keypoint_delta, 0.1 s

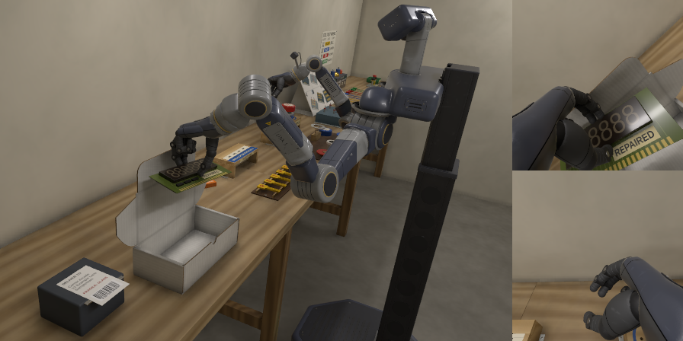R 85 411 1811, -42 79 -45, -73 0 68, 30, tips 15 25 124, 24 69 125, 6 70 125, -10 40 66, -22 39 60. L -112 380 926, -19 98 1, 84 17 -51, 40, tips 15 -20 124, 24 -74 125, 7 -75 125, -10 -42 56, -22 -42 51. Base. Camera 1495, 3 38 92, 100 -9 0

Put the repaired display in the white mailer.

R500500500504500497497500503t500499500i500500500m500500500r499500500l500500500 L506550501505497507529508490t501487497i499509498m500505499r500500500l500500500 B500500500
